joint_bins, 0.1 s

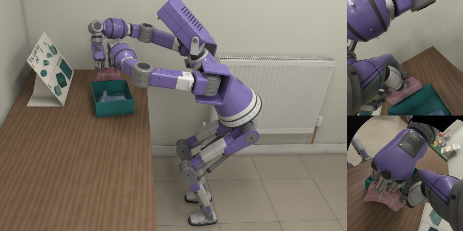R joints 135 32 -88 53 121 -93 -74, 614 -180 161, 2 -14 -99, -16 98 -14, 1, tips 17 33 125, 22 48 125, 4 50 125, -13 47 122. L joints 134 6 -88 75 107 -51 -14, 536 -193 161, 3 -14 -99, -16 98 -14, 0, tips 15 -37 124, 22 -52 126, 5 -52 125, -13 -48 123. Torso joints 279. Base. Camera 444 1688 1051, -11 -84 -54, -99 9 6

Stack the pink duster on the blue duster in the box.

127 127 129 133 127 131 133 0 128 128 128 128 128 128 128 128 128 128 128 128 127 133 128 134 127 129 129 0 128 128 128 128 128 128 128 128 128 128 128 128 128 128 128 128
